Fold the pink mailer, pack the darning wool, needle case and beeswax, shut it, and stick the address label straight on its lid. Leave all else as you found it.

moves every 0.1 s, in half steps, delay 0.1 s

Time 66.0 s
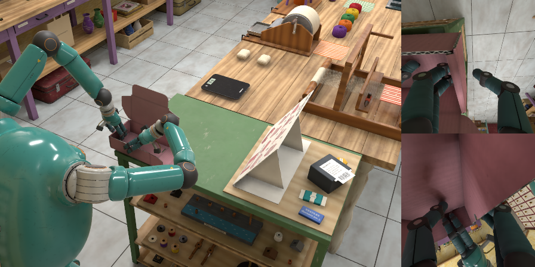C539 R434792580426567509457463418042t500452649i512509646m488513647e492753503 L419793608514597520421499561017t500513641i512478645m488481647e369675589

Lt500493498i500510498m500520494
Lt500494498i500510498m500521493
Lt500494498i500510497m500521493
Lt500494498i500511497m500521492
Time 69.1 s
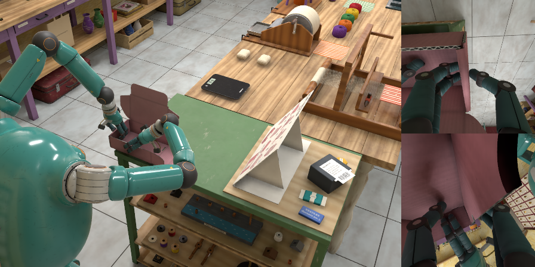C539 R434791581426566509458463417041t500449649i512506645m488510646e492753503 L420790608510598517418498557013t500510641i512479645m488482648e366676592

L509462505485492507500t500498499m500503499
L506462506485494507500i500501500m500504499
L502464507490498505500t500496498
L498472506495498502500t500495497i500501500m500505499
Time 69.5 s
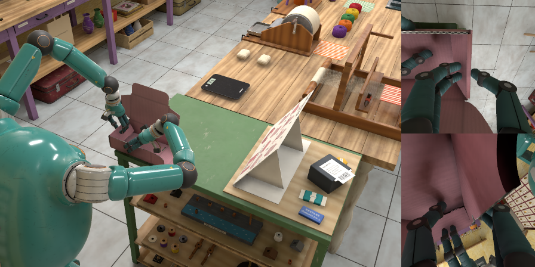C539 R434791581426566509458463417041t500449649i512506645m488510646e492753503 L421782609504600507415500553014t500512642i512480645m488482648e360677596

L498486506i500503500
L501498504t500499500i500504500
Lt500501501m500501500
hold
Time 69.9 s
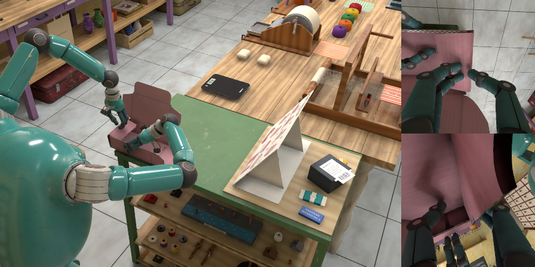C539 R434791581426566509458463417041t500449649i512505645m488510646e492753503 L420779609504600506415500552007t500508640i512483645m488486647e359676596

Lm500500501
Lm500499501
hold
L502506505
Lm500498501
hold
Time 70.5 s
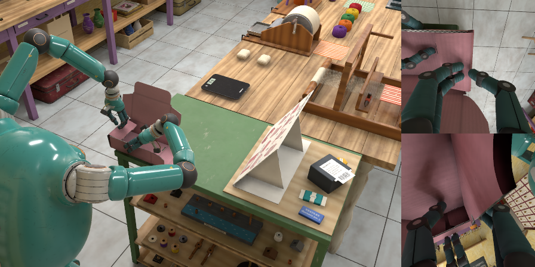C539 R434791581426566509458463417041t500449649i512505645m488510646e492753503 L420779610504600506415500552007t500509640i512484645m488485647e359676596

Lm500497501
hold
L504504506500502500500t500510502i500493501m500485500
L507502511503502499500t500522504i500484501m500475499
L508502513505502498500t500522504i500484501m500473498
L510500514508504496500t500516503i500488501
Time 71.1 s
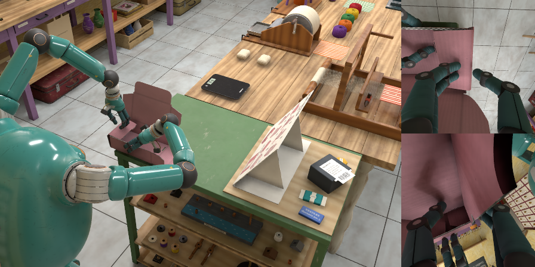C539 R434791581426566509458463417041t500449649i512505645m488510646e492753503 L421778611505599509416500553045t500528644i512471646m488462647e359676596

L511498512508504496500t500508501i500492501m500498499
L511498512507504498500t500504501i500494501m500506500
L507500511505502498500
Li500497500
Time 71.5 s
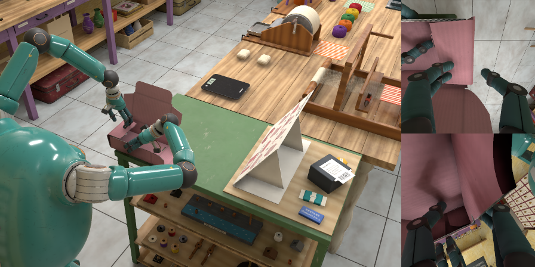C539 R434791581426566509458463417041t500449649i512505645m488510646e492753503 L422778613508599513417499555052t500534645i512465647m488464646e360675595

L505510504503502499500t500501500
L509522503505502498500i500499500
L509534503507502498500i500500501m500501500
L508540503507502498500i500501501
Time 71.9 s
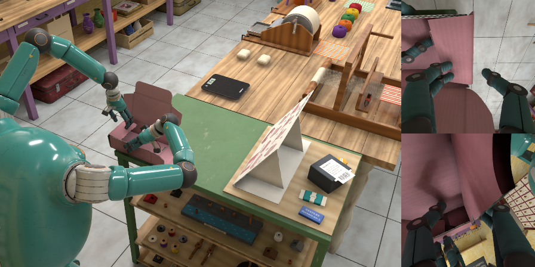C539 R433791581426566509457463417041t500449649i512505644m488510646e492753503 L424780613511598516418500557053t500535646i512463646m488466646e362675594

L505546504507500498500i500502501
L501554504506498500500i500502502
L497556508507498505500
L492552510i500497506
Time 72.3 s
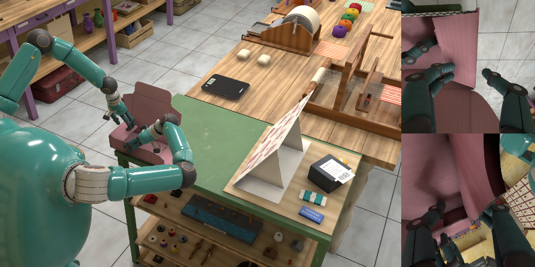C539 R433791581426566509458463417041t500448649i512504644m488508645e492753503 L426782612516597519418503557049t500535646i512471640m488466646e364675592

hold
Li500495509
Li500494510
L487540513i500493510
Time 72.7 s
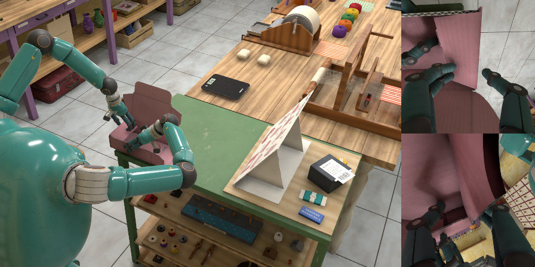C539 R433791581426566509457464417041t500448649i512504644m488508645e492753503 L426782612517597518418504558049t500535645i512472640m488466646e364675593

L487528513i500491511
L489516513i500489510
L492506512
R508532494 L497506509
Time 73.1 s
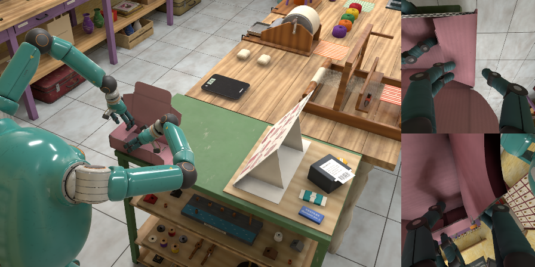C539 R433791581426566509457464417041t500448649i512504644m488509645e492753503 L425780612514597519418501557053t500535645i512464650m488466646e362673593

R506532489 L499510508
R504534482 L501510504i500499501
R503534480 L501510504i500501500
R503534480i500494497m500493497 Li500503499
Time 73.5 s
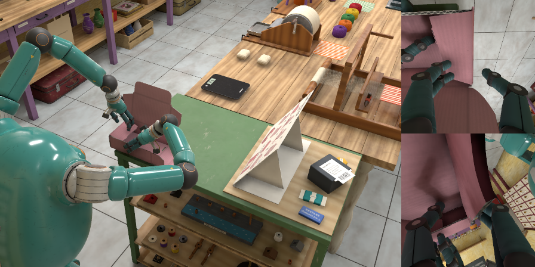C539 R433791579426566510457464417042t500444648i512501642m488505644e493753502 L425780613513597520418500557054t500535645i512460651m488466646e363673592

R506534483i500493496m500491496 Li500504498
Ri500492495m500489495 Li500505497
Ri500491494m500489494 Li500506497
Ri500491494 Li500507498
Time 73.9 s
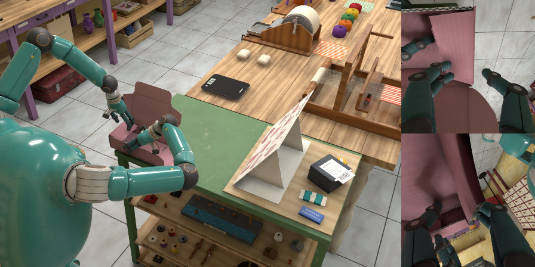C539 R432791579426566509458464417041t500441648i512497640m488501643e493753501 L425780613513597520418499557054t500535645i512462648m488466646e363673591

Ri500491493 Li500507498
Li500507499
hold
Li500507499
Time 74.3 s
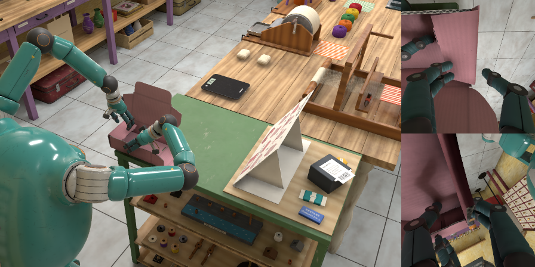C539 R432791579426566509458465417040t500441648i512496639m488500642e493753501 L425780613513597521418499557052t500535645i512464647m488466646e364673591

L497502501
L492490497i500508499
L491484495
L497490497
Li500501500
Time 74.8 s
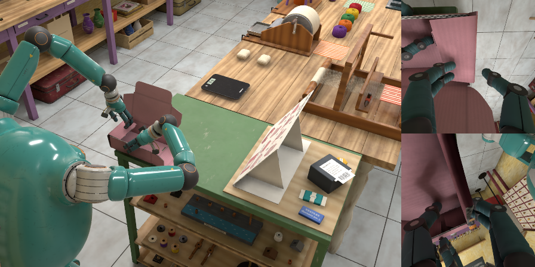C539 R432791579426567509458465417040t500441648i512496639m488500642e493753501 L423777612512597521418498557049t500535645i512471646m488466646e362670590

Li500499501
Li500498501
Li500497501
Ri500504503m500501500 Li500496501
Ri500507505m500502500 Li500495501
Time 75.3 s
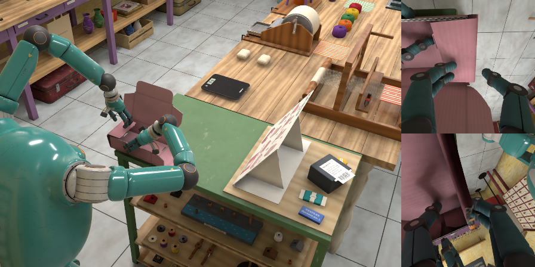C539 R432791579426567509458465417040t500441648i512496639m488500642e493753501 L423777612512597521418498557049t500535645i512471646m488466646e362670590

Ri500508506m500502500 Li500494501
Ri500508506
Ri500500501m500495497 Li500495501
Ri500496497m500491495 Li500495501
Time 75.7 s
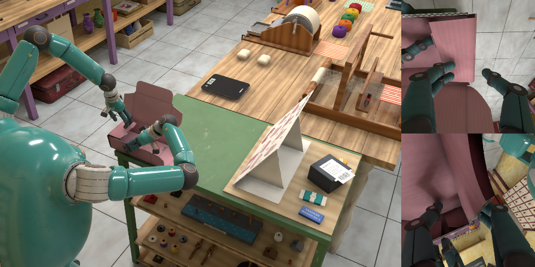C539 R433791579426566509458465416045t500442648i512505646m488505643e493753501 L423777612512597521418498557050t500535645i512468646m488466646e362670590

hold
hold
hold
Li500497500
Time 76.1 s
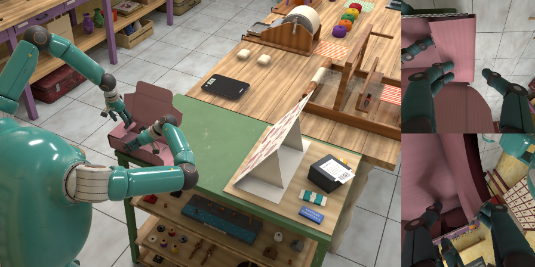C539 R433791579426566509458465416043t500442648i512500642m488504643e493753501 L423777612512597521418498557051t500535645i512466647m488466646e362670590

hold
hold
L501516503497500501500
L501528503495500502500
L499536502
